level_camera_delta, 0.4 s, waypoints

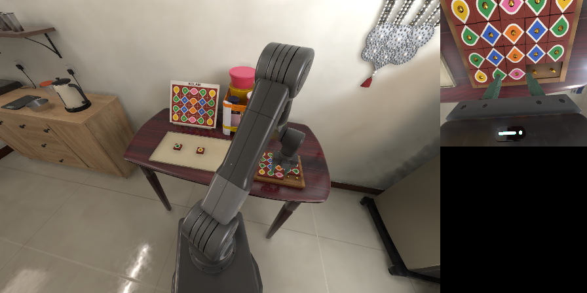R 305 670 481, 0 100 0, 98 0 -22, 54. Base. Camera 733, 0 71 70, 100 0 0

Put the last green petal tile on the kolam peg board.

R353484558500500500500 B500500500
